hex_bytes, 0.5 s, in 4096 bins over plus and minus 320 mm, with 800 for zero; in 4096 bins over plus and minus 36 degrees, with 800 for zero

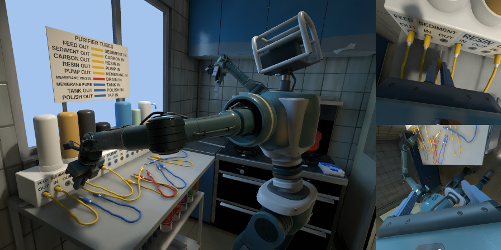R 159 -7 1117, -28 69 -67, 23 72 65, 110. L -384 376 619, -45 87 20, 41 0 91, 12. Base. Camera 431, 1 22 98, 100 -4 0

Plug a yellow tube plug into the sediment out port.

80080080080080080000081280982D7F280281BFF0800800800
